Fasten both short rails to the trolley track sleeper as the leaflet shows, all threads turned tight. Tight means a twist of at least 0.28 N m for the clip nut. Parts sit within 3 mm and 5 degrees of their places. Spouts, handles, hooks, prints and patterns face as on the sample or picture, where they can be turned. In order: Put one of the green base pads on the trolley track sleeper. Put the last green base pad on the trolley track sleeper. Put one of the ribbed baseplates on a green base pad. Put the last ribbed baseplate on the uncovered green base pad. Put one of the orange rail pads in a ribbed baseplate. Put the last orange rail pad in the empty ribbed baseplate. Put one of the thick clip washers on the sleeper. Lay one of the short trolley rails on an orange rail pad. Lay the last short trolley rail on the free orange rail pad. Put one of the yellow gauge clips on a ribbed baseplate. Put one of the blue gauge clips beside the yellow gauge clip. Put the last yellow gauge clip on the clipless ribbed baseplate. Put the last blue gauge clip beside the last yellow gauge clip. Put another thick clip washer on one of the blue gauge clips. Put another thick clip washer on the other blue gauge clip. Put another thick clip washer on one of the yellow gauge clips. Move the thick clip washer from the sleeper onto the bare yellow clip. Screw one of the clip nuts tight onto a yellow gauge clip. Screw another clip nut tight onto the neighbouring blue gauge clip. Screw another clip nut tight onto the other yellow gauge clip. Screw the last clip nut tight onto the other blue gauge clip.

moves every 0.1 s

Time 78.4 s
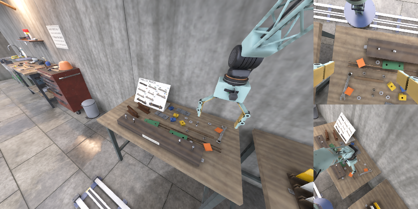C535 R586605359500600500414500551176e564450266 E530535

hold
B500503504
B500511515
B500523530
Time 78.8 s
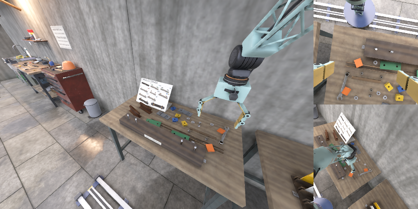C535 R586605359499600500414499551176e565450266 E530535

B501536544
B503546556
B505553566
B507557573
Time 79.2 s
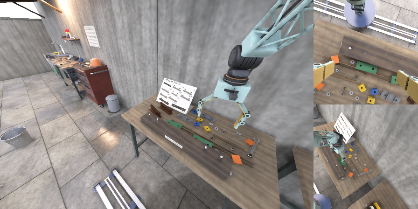C535 R586605359500600500414500551176e568450264 E530535

B511559576
B514558575
B516555571
B518548565
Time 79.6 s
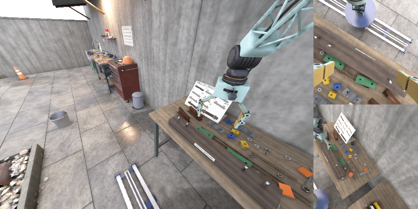C535 R586605359501600499414501551176e567451264 E530535

B517539555
B514530543
B510519529
B505509514
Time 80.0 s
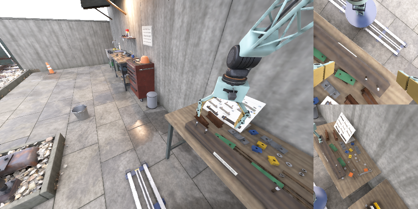C535 R586605359502600499414502551176e564450266 E530535

hold
hold
hold
hold
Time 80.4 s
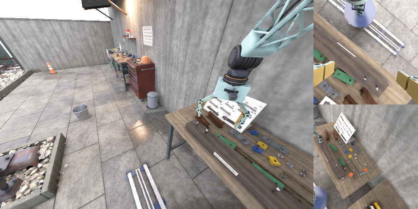C535 R586605359500600500414500551176e564450266 E530535

hold
hold
E495501
E475503
E444507
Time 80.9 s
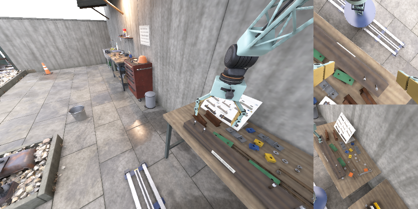C536 R579605363500600500411500546176e562450269 E527536

E409511
E381515
E367516
E370516
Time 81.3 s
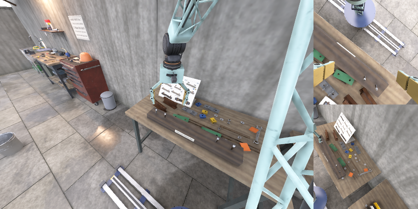C539 R508604385500600500400500500176e536449294 E500539

E389514
E422510
hold
hold
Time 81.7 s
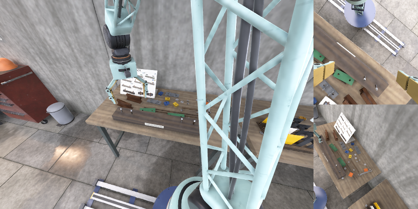C541 R457603380500600500405500468176e513448303 E481542

hold
hold
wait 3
R504499502
R511499504501502500500
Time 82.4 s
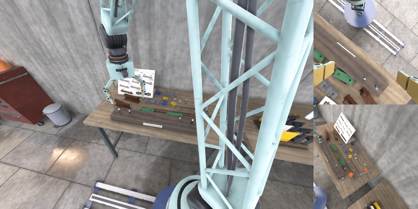C541 R456603380500600500406500467176e512448303 E480542

R522503509501504500500
R532508513502505500496
R539514517502506499500
R545517517502507499500
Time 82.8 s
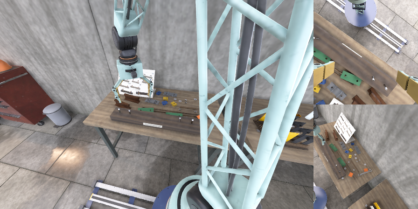C541 R468606384500600502404500474176e517448304 E480542

R548519520503508499500
R552521522504508499500
R554522522504509498500
R557524523504509498500
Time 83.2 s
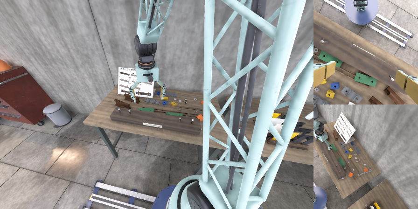C541 R489614393499600505401500485172e523448310 E480542

R558524523504509498500
R558524523505509498500
R557524524505510498500
R556524524505509498500
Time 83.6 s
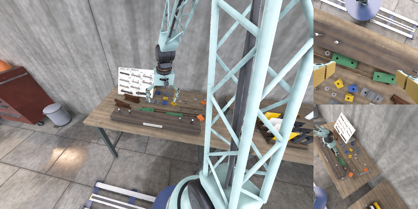C541 R513624403499600509400499499172e531451320 E480542

R555523522504509497500
R551522520504508497500
R543518517504507498500
R534514514503506498500
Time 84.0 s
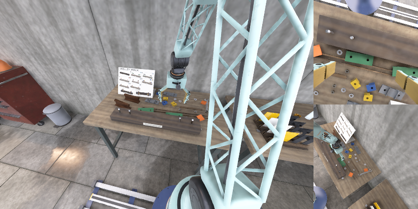C541 R534633411500599513401499510172e539455330 E480542

R523509510502504498500
R513506506502502498500
R506502502
hold
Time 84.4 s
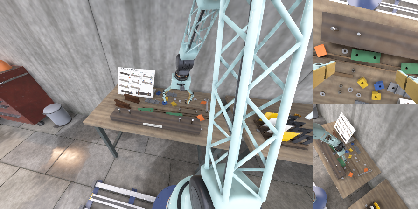C541 R541636414501599515401499514172e542456333 E480542

hold
hold
R500502500
R500507500e499507500
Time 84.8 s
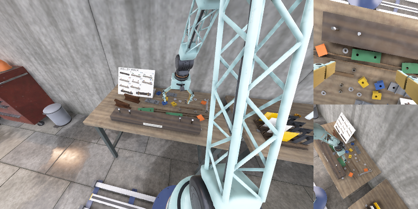C541 R541636414502599515401500514172e542456333 E480542

R500514500e499514500
R500520500e499520500
R500524501e499523503
R500526500e499524504
